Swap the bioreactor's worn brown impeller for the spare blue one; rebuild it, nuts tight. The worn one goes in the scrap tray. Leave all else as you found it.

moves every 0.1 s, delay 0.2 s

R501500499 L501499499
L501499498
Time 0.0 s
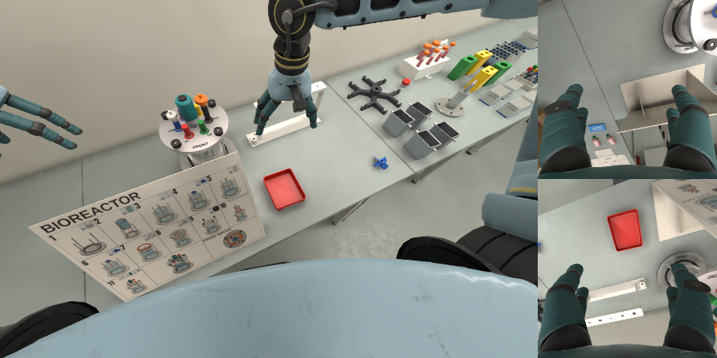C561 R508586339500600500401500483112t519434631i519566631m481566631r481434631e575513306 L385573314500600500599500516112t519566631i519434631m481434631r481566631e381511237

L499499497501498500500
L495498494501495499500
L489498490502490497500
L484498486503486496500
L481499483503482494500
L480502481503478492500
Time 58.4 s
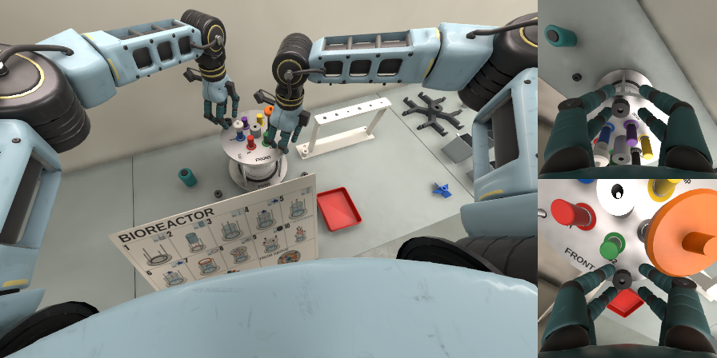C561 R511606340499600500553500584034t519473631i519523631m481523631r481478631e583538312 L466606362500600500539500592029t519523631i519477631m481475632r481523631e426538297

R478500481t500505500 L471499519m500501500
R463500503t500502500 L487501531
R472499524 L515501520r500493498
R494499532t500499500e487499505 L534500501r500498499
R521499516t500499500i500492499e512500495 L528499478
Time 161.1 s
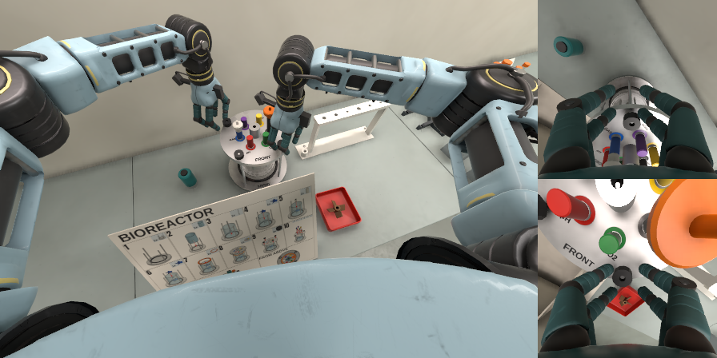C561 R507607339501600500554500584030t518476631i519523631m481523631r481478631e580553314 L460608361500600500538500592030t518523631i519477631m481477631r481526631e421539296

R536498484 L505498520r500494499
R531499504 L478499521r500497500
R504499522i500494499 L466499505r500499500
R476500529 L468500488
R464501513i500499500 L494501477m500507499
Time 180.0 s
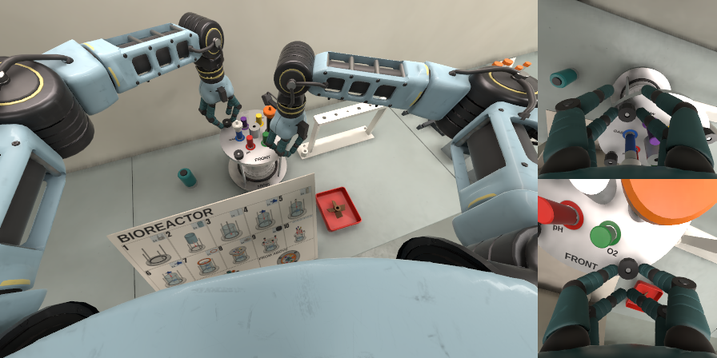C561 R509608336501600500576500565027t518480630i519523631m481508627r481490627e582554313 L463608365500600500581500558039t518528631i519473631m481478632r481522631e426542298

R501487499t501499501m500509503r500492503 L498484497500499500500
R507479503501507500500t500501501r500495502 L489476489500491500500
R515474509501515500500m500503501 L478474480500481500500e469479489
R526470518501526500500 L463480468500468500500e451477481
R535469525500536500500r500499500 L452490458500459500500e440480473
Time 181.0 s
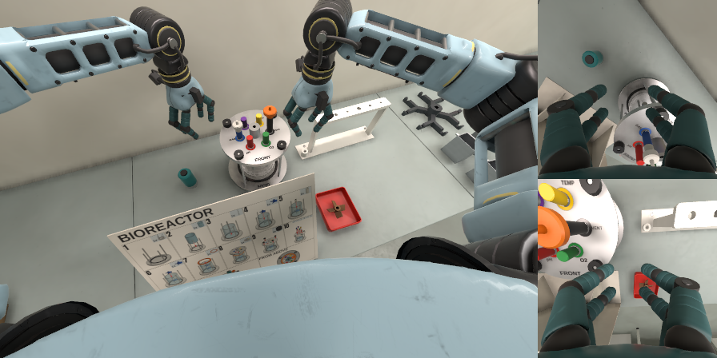C561 R525592347500600500599500517035t519475631i519526631m481525631r481475631e591547309 L444603349500600501536499593053t518535631i519465631m481464631r481535631e399533285

R541472529501541499500e506487495 L462553465499466500500
R531483521501531499500 L471546473499474500500
R520495512501520499500 L481536481499483500500
R510501505 L490523489
hold
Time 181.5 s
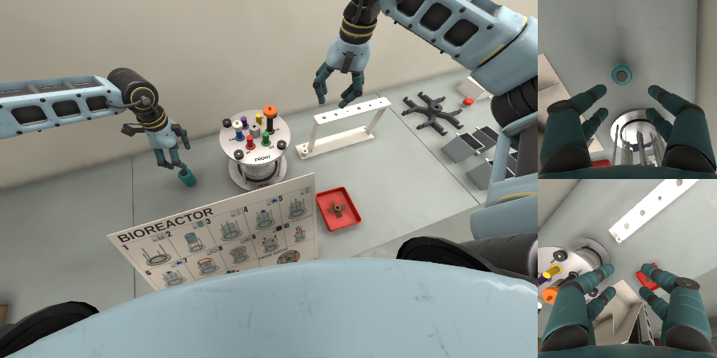C561 R540582358500600500593500464035t519475631i519526631m481525631r481475631e595543306 L429622336500600500490500600053t518535631i519465631m481464631r481535631e388539277

hold
L500501499
hold
hold
R500500499
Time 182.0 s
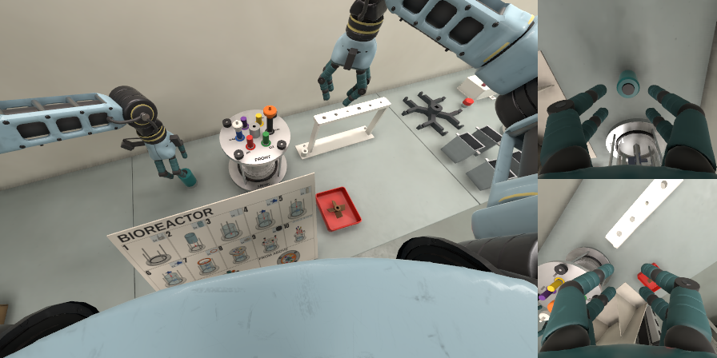C561 R542582360500600500591500459035t519475631i519526631m481525631r481475631e595543306 L427627334500600500485500599053t518535631i519465631m481464631r481535631e388541276

hold
hold
L500500500
hold
hold
L500499499
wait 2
L500508499
L499517499
L499529499
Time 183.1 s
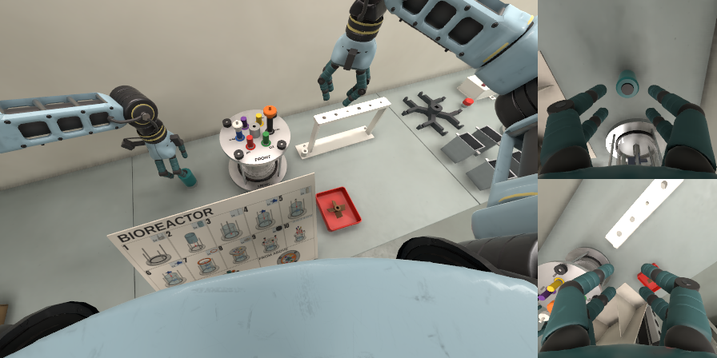C561 R542583360500600500591500459035t519475631i519526631m481525631r481475631e595543306 L427627335500600500485500599053t518535631i519465631m481464631r481535631e388541277

L499535499
L499534499
L500528499
L500518499
hold
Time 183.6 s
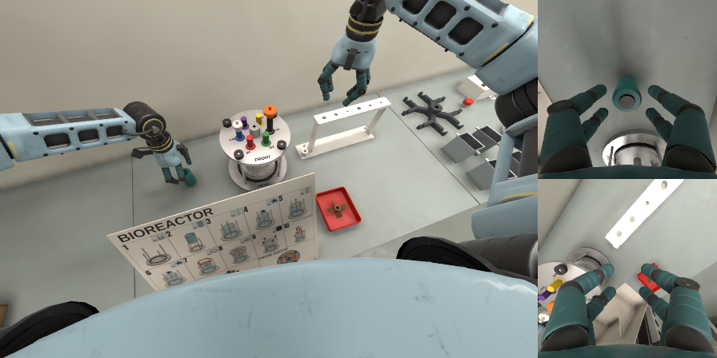C561 R542583360500600500591500459035t519475631i519526631m481525631r481475631e595543306 L427639335500600499485501599053t518535631i519465631m481464631r481535631e390546279

hold
hold
hold
Lt500494500i500506500m500506500r500494500
Lt500488500i500512500m500512500r500488500
Lt500488500r500488500
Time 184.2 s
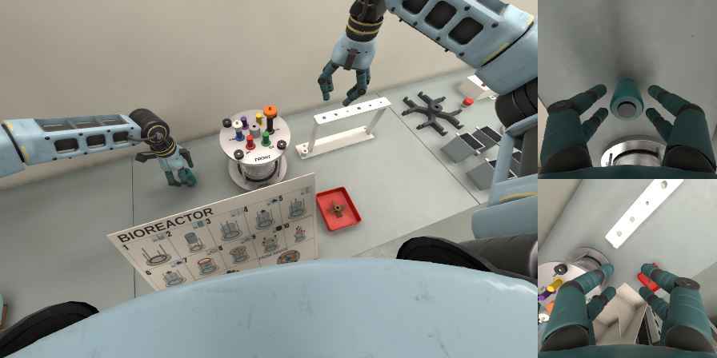C561 R542583360500600500591500459035t519475631i519526631m481525631r481475631e595543306 L427641335500600500485500599051t518534631i519466631m481465631r481534631e390548280

Lt500488500i500512500m500512500r500488500
Lt500495500i500511500m500511500r500489500
Lt500495500i500504500m500504500r500495500
Lt500492498i500511497m500511497r500487496
Lt500475488i500535481m500536481r500463479
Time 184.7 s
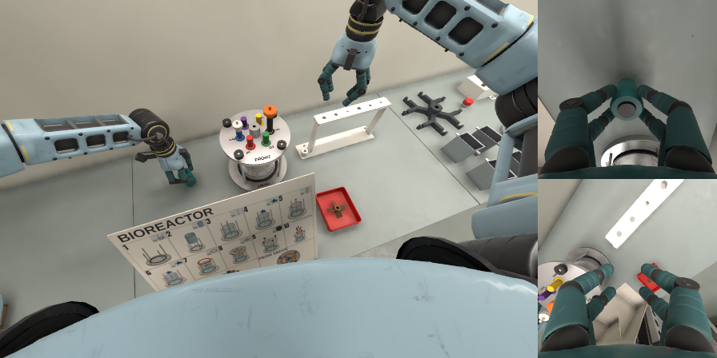C561 R542583360500600500591500459035t519475631i519526631m481525631r481475631e595543306 L427641335500600500485500599025t518520631i519479631m481478632r481522632e390548280

Lt500463475i500551458m500552458r500448456
Lt500461471i500552450m500553450r500447449
Lt500464475i500551453m500552453r500450453
Lt499470482i500547462m500548462r500454463
Lt498475487i500543470m500543470r500458471
